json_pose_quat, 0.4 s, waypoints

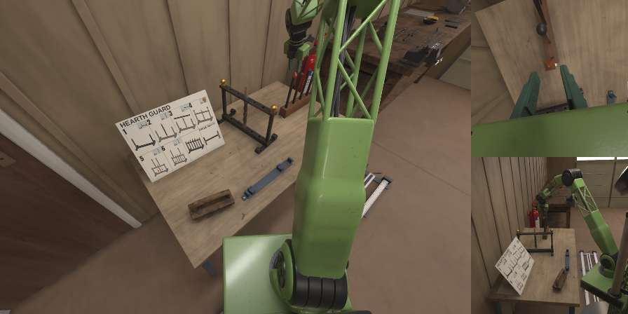R 931 -172 1035, 17 -23 -96, -80 -60 0, 38. Base. Camera 15 190 1487, 62 -4 -78, -6 -100 0
{"arm": {"position": [0.931, -0.172, 1.035], "rotation": [0.064, 0.884, -0.445, 0.131], "gripper": 0.038}, "base": [0.000, 0.000, 0.000]}

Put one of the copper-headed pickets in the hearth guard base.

{"arm": {"position": [0.940, -0.184, 0.992], "rotation": [0.063, 0.884, -0.445, 0.132]}}
